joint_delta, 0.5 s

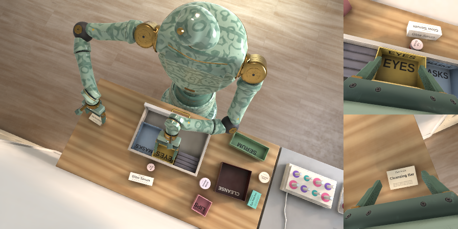R joints 54 80 -65 112 80 -71 -111, 462 -434 835, 34 -6 -94, -20 -98 0, 98. L joints 46 7 -63 102 36 -114 -79, 519 -8 842, 67 -1 -74, -1 -100 0, 91. Torso joints 285. Base. Camera 609 74 2094, -23 -9 -97, -35 94 -1

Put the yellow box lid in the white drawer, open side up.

R500499500499500500500500 L499508485484483534498503 B500500500
